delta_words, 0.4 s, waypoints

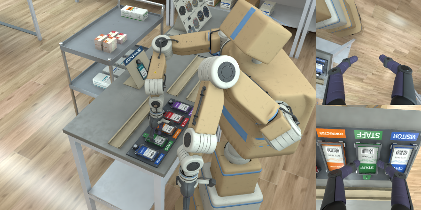R -11 1160 1083, -1 100 0, -48 -1 -88, 40, tips 0 -29 146, 0 29 147. L 91 979 609, 0 100 0, -9 0 -100, 53, tips 0 35 146, 0 -35 147. Base. Camera 1204, 0 66 75, 100 0 0

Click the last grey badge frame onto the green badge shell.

R away 2 close 15t500516495i500476492 L right 0 close 1t500500500i500499500 B500500500
